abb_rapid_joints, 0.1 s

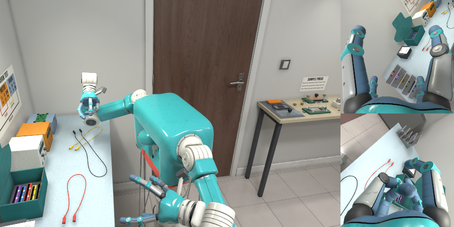R joints 55 35 5 131 96 -97 92, 352 -125 343, 19 83 -52, 98 -16 11, 0, tips 0 17 96, 27 0 123, 0 27 123, 19 0 74. L joints 11 62 56 102 -55 90 -109, 341 473 395, 58 -80 -15, -79 -60 13, 126, tips 0 73 123, 73 0 123, 0 -73 123, -73 0 123. Torso joints 401. Base. Camera 513 950 914, -41 -78 -46, -89 45 4
T_ROB_R: MoveAbsJ [55.5,35.5,5.2,130.7,96.2,-97.3,91.9], vmax, fine, tool0;
T_ROB_R: g_MoveTo 0.0;
T_ROB_R: Set_thumb [0.0,16.7,96.4];
T_ROB_R: Set_index [26.7,0.0,123.4];
T_ROB_R: Set_middle [0.0,26.7,123.4];
T_ROB_R: Set_ring [18.6,0.0,73.7];
T_ROB_L: MoveAbsJ [11.3,62.3,55.7,101.8,-54.6,90.5,-109.2], vmax, fine, tool0;
T_ROB_L: g_MoveTo 126.1;
T_ROB_L: Set_thumb [0.0,72.7,123.1];
T_ROB_L: Set_index [72.8,0.0,123.1];
T_ROB_L: Set_middle [0.0,-72.8,123.1];
T_ROB_L: Set_ring [-72.8,0.0,123.1];
Set_torso [401.3];
Set_base [0.0,0.0,0.0];

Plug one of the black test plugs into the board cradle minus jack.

T_ROB_R: MoveAbsJ [58.5,47.9,-0.8,130.3,100.7,-97.5,98.3], vmax, fine, tool0;
T_ROB_R: g_MoveTo 0.4;
T_ROB_R: Set_thumb [0.0,23.5,85.6];
T_ROB_R: Set_index [26.6,0.0,123.5];
T_ROB_R: Set_middle [0.0,26.6,123.5];
T_ROB_R: Set_ring [17.3,0.0,79.5];
Set_base [-0.1,0.0,0.0];
